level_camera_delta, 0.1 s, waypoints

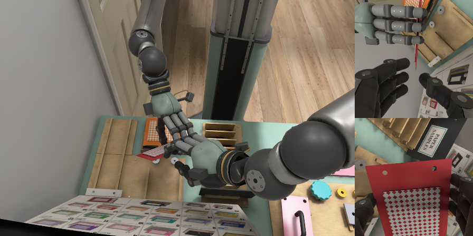R -18 635 356, 24 65 -72, 51 -72 -47, 106, tips 0 -65 145, 23 59 147, 0 59 147, -23 59 147. L -6 527 260, -60 67 45, 21 67 -72, 15, tips 0 17 145, 23 -15 147, 0 -15 147, -23 -15 147. Base. Camera 783, -1 82 58, 100 2 0

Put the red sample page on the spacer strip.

R497529550545537498485t500509502i500495500m500496500r500494500 L547526491481519482499t500500499i500500500m500500500r500500500 B501500500
